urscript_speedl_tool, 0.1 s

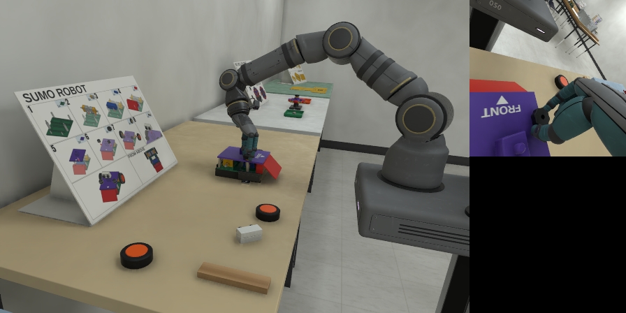R 52 300 910, 0 100 0, 39 0 -92, 13, tips 12 21 105, 13 56 106, 6 36 62. Base. Camera 378, 2 32 95, 100 -5 0

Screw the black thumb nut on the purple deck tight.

speedl(in_tool([0.002, -0.001, -0.004, 0.02, 0.00, 2.15]), a=5)
rq_move(255)
set_thumb([0.013, 0.110, -0.065])
set_index([0.022, -0.096, -0.073])
set_middle([0.000, 0.000, -0.010])
set_base([0.000, 0.000, 0.00])
